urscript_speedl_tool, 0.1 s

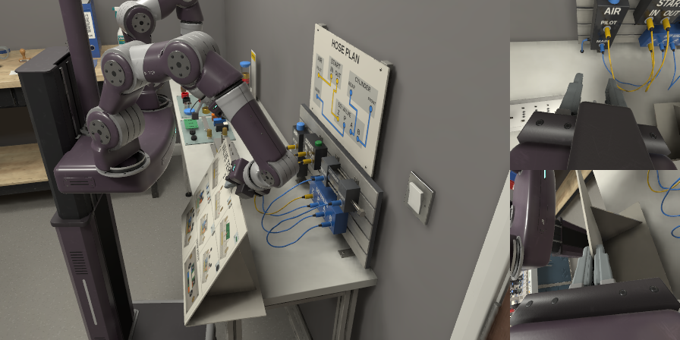R -56 570 892, -46 59 66, 83 55 9, 7. L -50 618 1367, 74 68 -2, -3 0 -100, 39. Base. Camera 847, 0 51 86, 100 0 0

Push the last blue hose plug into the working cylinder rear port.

speedl(in_tool([0.156, 0.039, 0.148, 0.22, -0.18, -0.19]), a=5) # right
rq_move(254) # right
speedl(in_tool([-0.091, -0.186, -0.099, -0.12, 0.00, 0.13]), a=5) # left
rq_move(142) # left
set_base([0.000, 0.000, 0.00])
